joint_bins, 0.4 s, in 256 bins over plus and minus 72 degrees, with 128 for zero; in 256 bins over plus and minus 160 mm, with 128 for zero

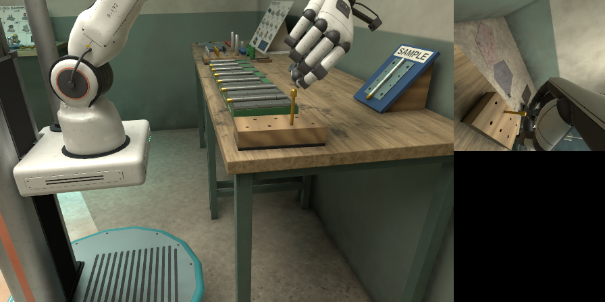R joints 8 32 72 -95 143 20, 520 -196 953, -61 10 -78, -17 -99 1, 12, tips 24 43 154, 25 90 157, 9 62 105, -14 57 94, -31 55 84. Torso joints 362. Base. Camera 286 -826 1118, 13 89 -43, 99 -16 -2

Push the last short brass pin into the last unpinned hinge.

129 126 135 137 117 139 22 128 128 128 128 128 128 128 128 128 128 128 128 128 128 128 128 128 128 128
